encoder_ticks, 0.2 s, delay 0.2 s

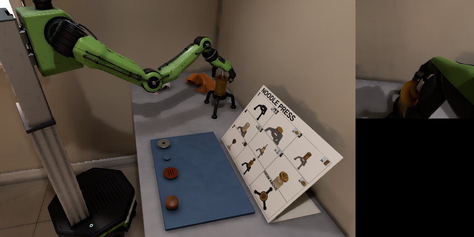R joints 48 18 71 -83 43, 705 -348 183, 18 17 -97, 68 -74 0, 60, tips 13 9 124, 22 83 126, 5 85 125, -13 78 122. Torso joints 745. Base. Camera -131 -1071 701, 50 65 -58, 80 -61 0
2592,2257,2857,1108,2532,60,13,9,124,22,83,126,5,85,125,-13,78,122,745,0,0,2048

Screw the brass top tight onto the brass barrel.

2596,2260,2862,1096,2536,75,12,0,124,22,94,126,5,94,125,-13,91,122,745,0,0,2048
